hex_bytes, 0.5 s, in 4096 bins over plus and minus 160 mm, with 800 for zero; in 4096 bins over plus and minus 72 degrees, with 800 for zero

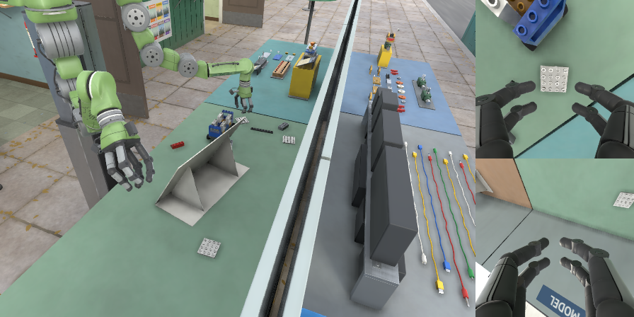R -219 488 529, 45 67 -59, 36 47 81, 16, tips 18 -16 147, 18 16 147, -18 16 146, -18 -16 146. L 67 807 1506, 0 100 0, -41 0 91, 56, tips 19 37 136, 18 -36 136, -18 -36 136, -18 36 136. Base. Camera 880, 3 61 79, 100 -5 0

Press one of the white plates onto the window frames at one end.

80080F801800800800DF58008008008008008008008008008008008008057E8B1980080281B8C6800800800800800800800800800800800800800800800
